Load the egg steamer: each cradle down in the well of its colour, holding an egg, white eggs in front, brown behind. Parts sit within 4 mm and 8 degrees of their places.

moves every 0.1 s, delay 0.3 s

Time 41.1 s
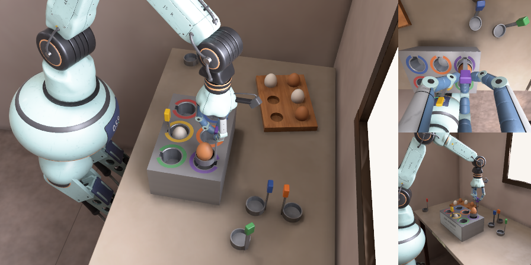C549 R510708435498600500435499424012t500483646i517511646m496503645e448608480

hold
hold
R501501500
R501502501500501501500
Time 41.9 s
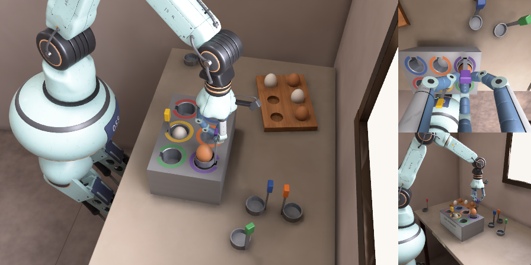C549 R510710435497600501434499425012t500483646i517511646m496503645e448609480

R500505500
R500505500i482484488m515491489
R500505500
R500505500
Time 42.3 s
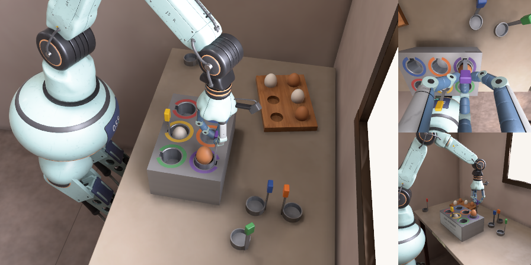C549 R510713435497600501434499425012t500483646i517511646m496503645e449609479

R500505500
R500505500
R500505500
R500505500
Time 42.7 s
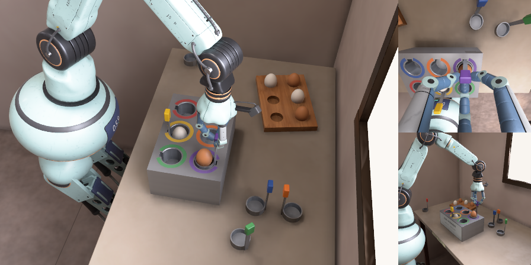C549 R510715435497600501434499425012t500483646i517510646m496502645e450610479

R500505500
R500505500
R500505500
R500505500
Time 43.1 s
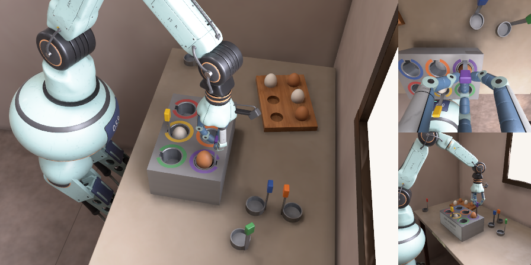C549 R510717435497600501434499425012t500483646i517510646m496502645e451611478

R500505500
R500505500
R500505500
R500505500
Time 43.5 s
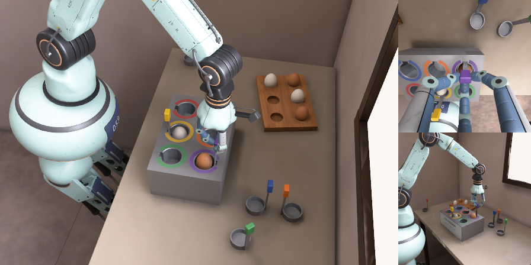C549 R510720435497600501434499425012t500483646i517510646m496502645e452611478

R500505500
R500505500t500517491m514492490
R500504500
hold
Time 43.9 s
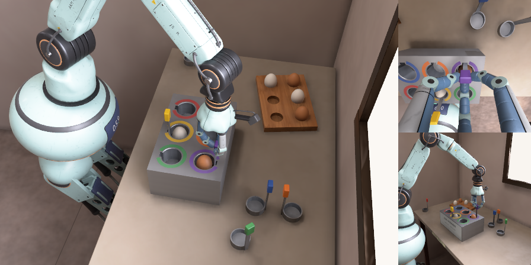C549 R510722435497600501434499425012t500483646i517510646m496502645e453612477

hold
R500502500t500512494i486488492m511493493
Rt500504498i495496498m504498498
Rt500499500i501500500m499501500
R500500500t500497500i503502500m497502500
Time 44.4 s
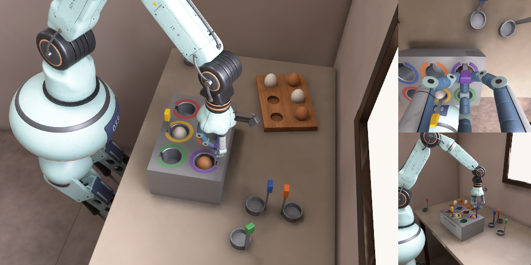C549 R510723435498600501434499425012t500483646i517510646m496502645e454612477

R500492500t500495500i504502500m495503500
R501483501t500483500i515508500m477513501
R505478505500498500500t500476500i521511500m471517502
R512479511500496500500t500482500i515508500
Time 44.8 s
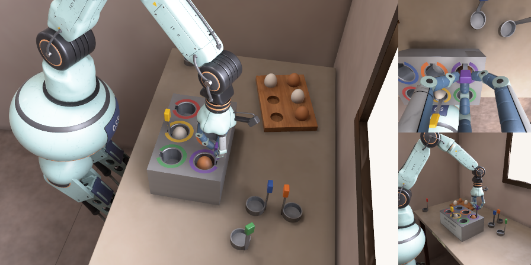C549 R510723435497600501434499425017t500480646i519512647m494504645e454612477

R526486523500492500500i507503500
R539496533500486500500m494503500
R546505540500478500500
R547510542500470499500
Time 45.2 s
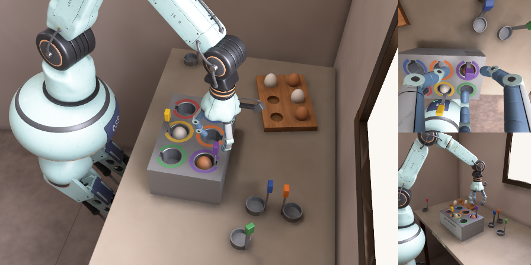C549 R514714438498600500437499422065t500458647i537521647m468519647e451610479

R544512539501463499500
R542513537501458499500
R539515535501456499500
R537515533501457498500
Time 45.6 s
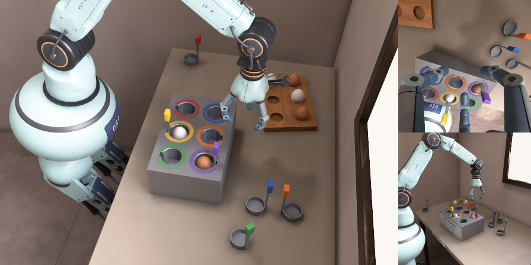C549 R533716456498600499470498405068t500458647i537521647m464521647e460615483

R539517534502456498500
R540519536501457499500
R542522537501462499500
R544525539501468499500
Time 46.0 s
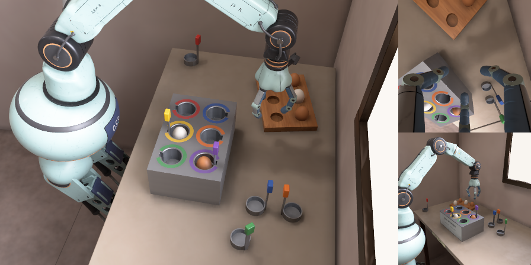C549 R550723471499600499535499406068t500458647i537521647m464521647e472623488

R543527538501477499500
R541530537501484499500
R534530530500491499500
R526528523500496499500
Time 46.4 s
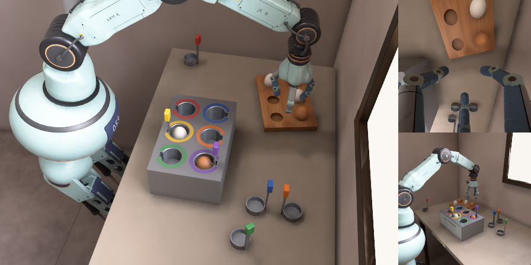C549 R569732488499600499578500437068t500458647i537521647m464521647e486638493

R516522513
R508516505
R502507501
R500502500
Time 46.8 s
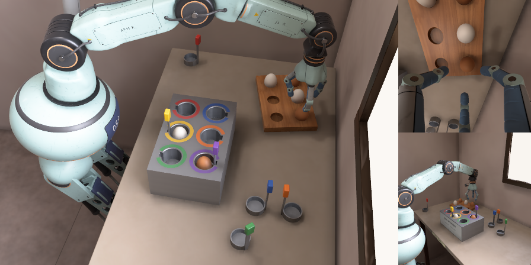C549 R582745500500600499585500447068t500458647i537521647m464521647e497660500

hold
hold
R500506499t500505500i495498500m505497500
R499513499
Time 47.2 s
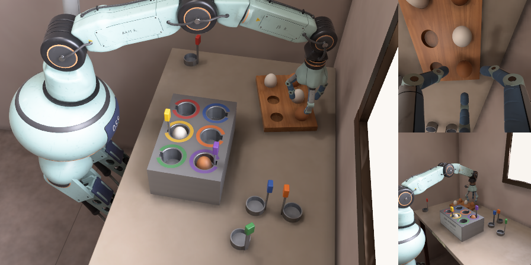C549 R583748501500600500585500447068t500458647i537521647m464521647e499665501

R499522500t500505500i495498500
R499526500t500505500i495497500m505497500
R499522500t500505500i495497500m505497500
R499514500t500505500i495497500m505497500
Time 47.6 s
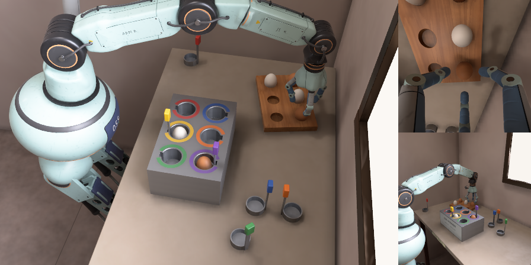C549 R583750500500600500585500447061t500461647i534520647m467519647e499665500

R500507500501500500500t500505500i495497500m505497500
Rt500505500i495497500m505497500
Rt500505500i495497500m505497500
Rt500505500i495497500m505497500
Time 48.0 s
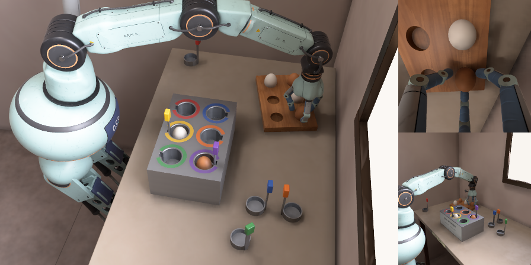C549 R583760500500600500585500447048t500467647i528516647m473515647e500670500

Rt500505500i498499500m501500500
Rt500502499i496498498m504498498
Rt500506498i490494496m510495496
Rt500509496i485491493m515491493
Rt500511496i485491493m515492493
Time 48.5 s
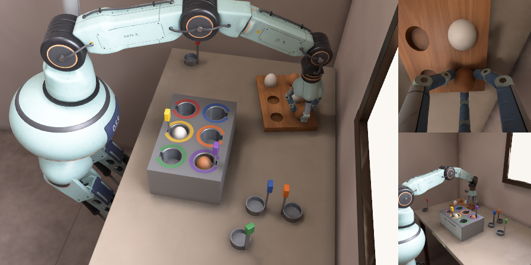C549 R583760500500600501585500447038t500473647i524514648m477513648e500670500

hold
Rm514493494
Ri486492494
hold
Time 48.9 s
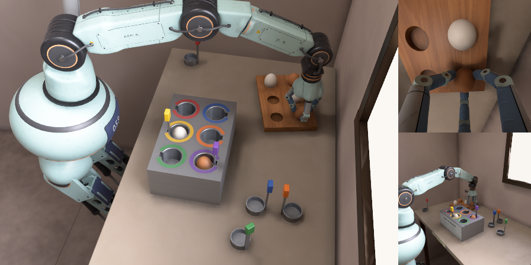C549 R583760500500600501585500447036t500473646i523513647m478512646e500670500

hold
R500491500
R499482498
R495474490500499500500
R488470480500498500500
R481469467500497500500
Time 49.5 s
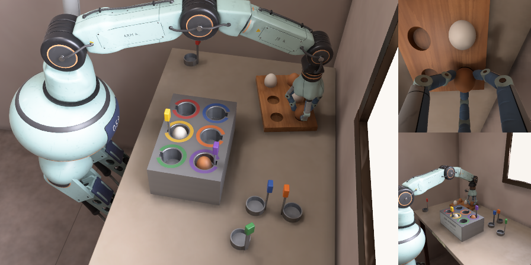C549 R583757500500600501585500447036t500473646i523513647m478512646e500670500

R474471457500495500500
R471474451500492501500
R470477450500490501500
R470481449500488500500
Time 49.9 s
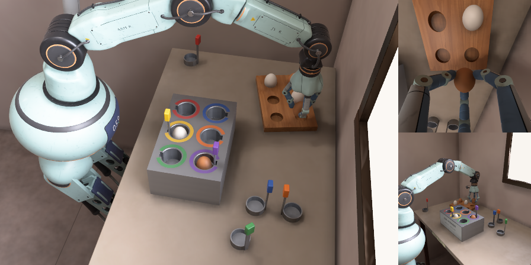C549 R576745489500600500587500450036t500473646i523513647m478512646e496656496

R469482448500487500500
R469484449499487501500
R469484448499487501500
R469486447500489500500
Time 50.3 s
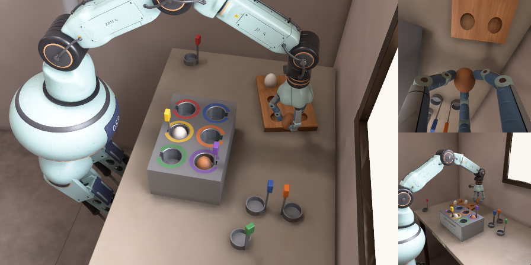C549 R563736467501600501594500465036t500473646i523513647m478512646e486640486

R469487447500491500500
R469489447499494501500
R470492450499496501500
R474495456
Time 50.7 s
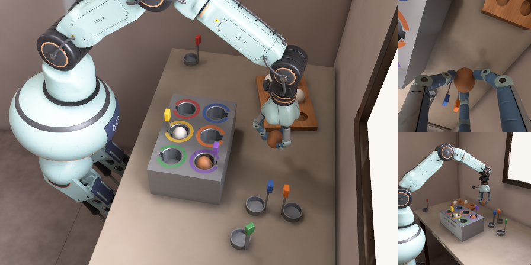C549 R550729444501600501598499482036t500473646i523513647m478512646e478632476

R478498464
R486502476
R492505487
R497505495
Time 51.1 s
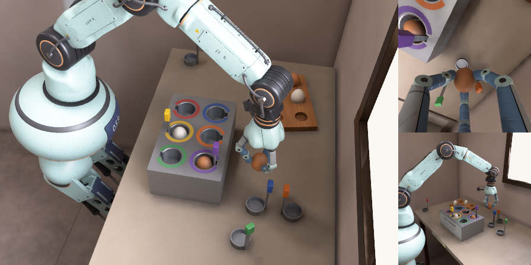C549 R538726423500600500599500487036t500473646i523513647m478512646e471629468

R499504498
hold
hold
hold
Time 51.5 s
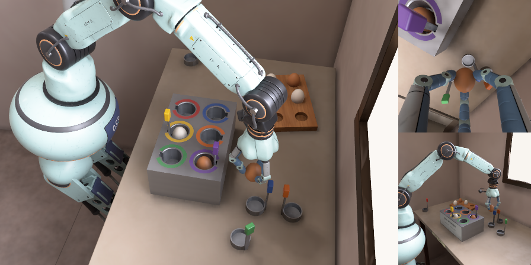C549 R534728418500600500599500487036t500473646i523513647m478512646e470630464

R501508500
R502518500500499500500
R504530499
R506539499500499499500
R507542499
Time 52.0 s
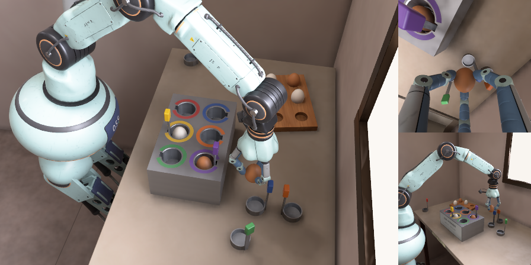C549 R534729418500600500599500487036t500473646i523513647m478512646e471631464

R507539499500499500500
R505534500
R503528500
R501523500
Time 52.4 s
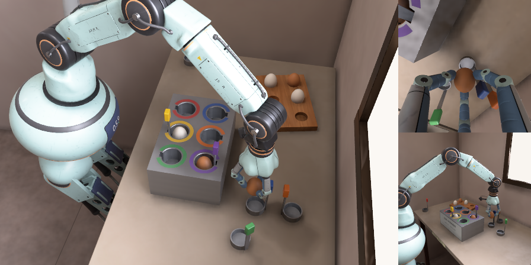C549 R537745417500600500599500489036t500473646i523513647m478512646e476639461

R500517500t500511496i487491494m513494495
R500511500
R500507500
hold
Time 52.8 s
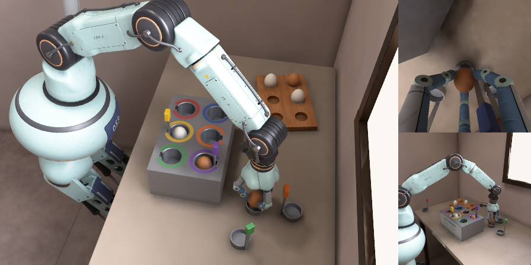C549 R539758417500600500599500490036t500473646i523513647m478512646e480647458

hold
Rt500508497i490493496m510495496
Rt500503499i496498499m503498499
Rt500499500i501501500m499501500
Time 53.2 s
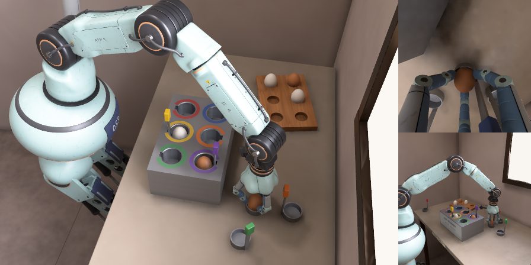C549 R539761417500600500599500490036t500474646i523513647m478512646e481649458

Rt500497500i503501500m497502500
Rt500497500i503501500
hold
R500499500m498501500
R500494500
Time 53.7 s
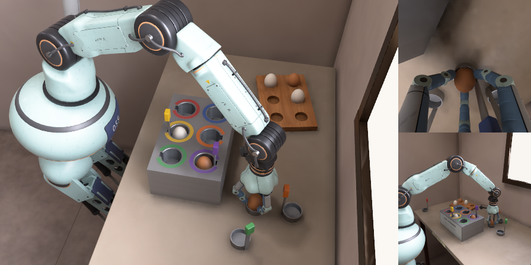C549 R539761417500600500599500490039t500472646i525514647m477513647e481648458

R500487500
R501476500i500501500
R504467500
R508465499
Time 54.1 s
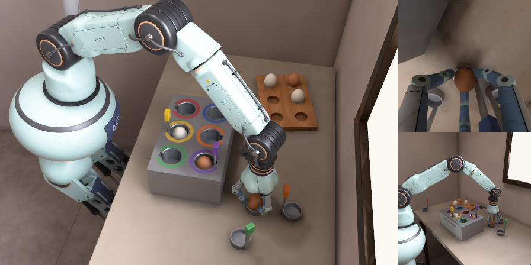C549 R539760417500600500599500490044t500470646i526515647m475515647e481648458

R511469499
R511480499
R510489499
R506496499
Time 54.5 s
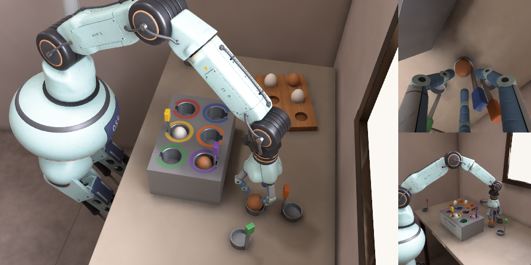C549 R540747417500600500599500489044t500470646i526515647m474515647e478642460

hold
R500500500
hold
Rt500505500i495497500m504498500
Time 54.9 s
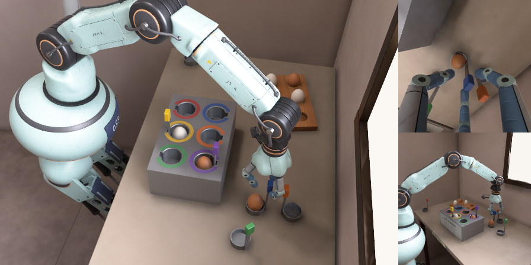C549 R544741417500600500599500489044t500470646i526515647m474515647e479643461

hold
R500499499t500505500i495497500m504498500
Rt500505500i495497500m504498500
Rt500505500i495497500m504498500
Rt500505500i495497500m504497500
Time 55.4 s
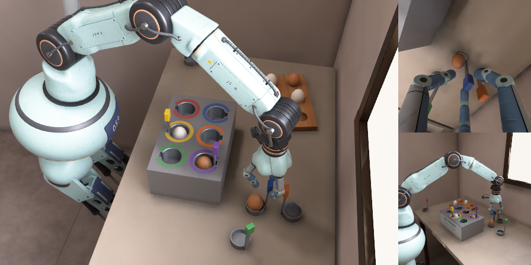C549 R544741417500600500599500489038t500473646i523514647m476514647e479643461

Rt500505500i495497499m504497500
Rt500505500i495497499m504497500
Rt500505500i499499499m501500500
Rt500505500
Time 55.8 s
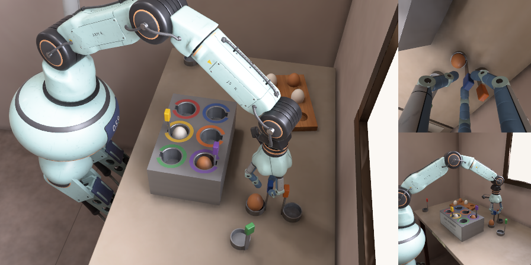C549 R544741417500600500599500489027t500479646i518511647m481511647e479643460

Rt500505500m500501499
Rt500505500
Rt500505500i499500500
Rt500505500
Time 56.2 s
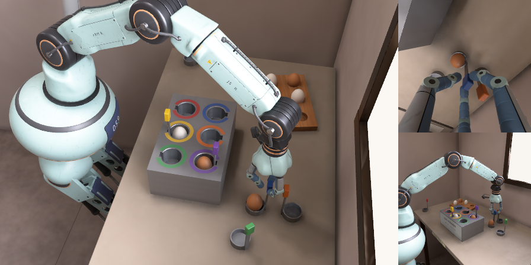C549 R544741417500600500599500489021t500485646i517509647m481510647e479643460

Rt500505500
Rt500503500
Rt500503498i493496497m506497498
Rt500507495i487493493m512494494
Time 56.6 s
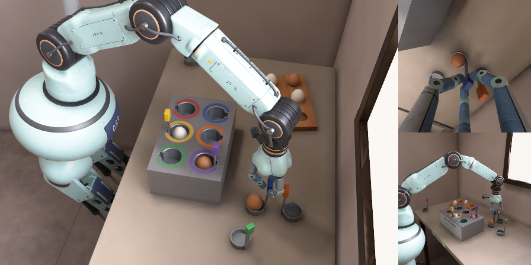C549 R544741417500600500599500489018t500491647i518510647m481510647e479643460

Rt500509494i485491492m515492493
Ri486493493
Ri486493493m514493493
Rt500508495i485494493m514493493
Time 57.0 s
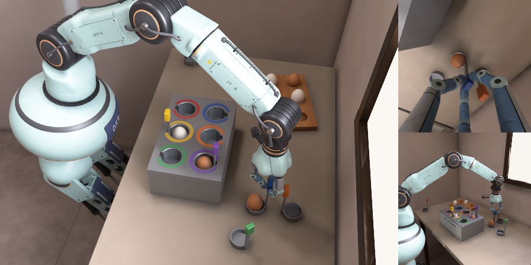C549 R544741417500600500599500489013t500494646i516508646m482510646e479643460

Ri485493492
Rt500509495i484493492m515493493
Rm515492492
Rm516492492
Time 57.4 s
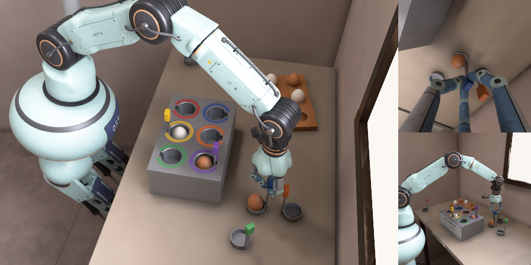C549 R544741417500600500599500489012t500495645i516508646m483509646e479643460

Rt500509494i483493491
R499498500t500510494i483492491m517492491
R499493500
R500484501i482492490
R499469505m518492491
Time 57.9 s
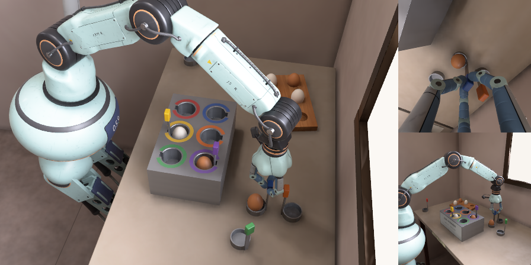C549 R544741417500600500599500489011t500495645i516508646m483508645e479643460

R496457511500501500500t500511493i481491489m519491490
R491451522500501501500
R487452532500502501500m519492490
R485457541500503501500
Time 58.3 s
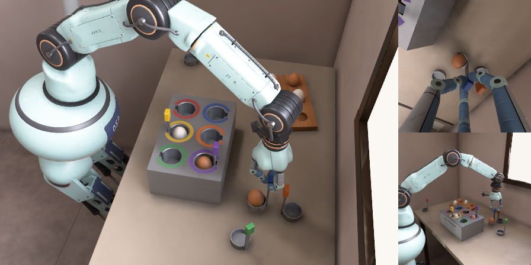C549 R544734417500600500599500489011t500495645i515508646m483508645e477639462

R482463547501503502500
R480469551501503502500
R479475552501503502500
R478481555501503502500
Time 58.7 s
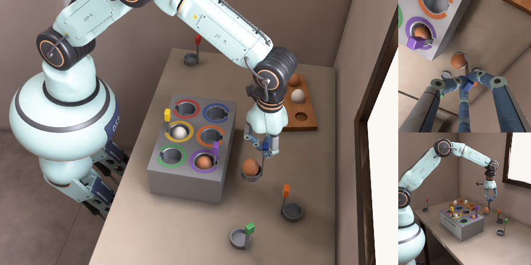C549 R539714430500600499599500486011t500496644i515508646m483508645e468624472

R478487556
R478493556501501501500
R479499553501501501500
R483507544
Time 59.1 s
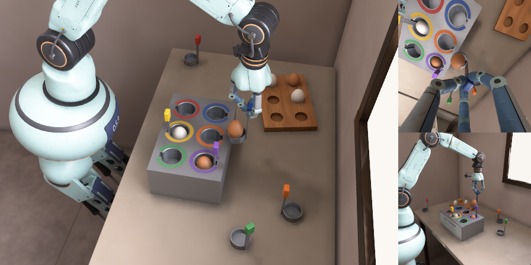C549 R529703453498600500598502482011t500496644i515508646m483508645e456612485

R488513532
R493515518
R497512507t500510494
R499509502
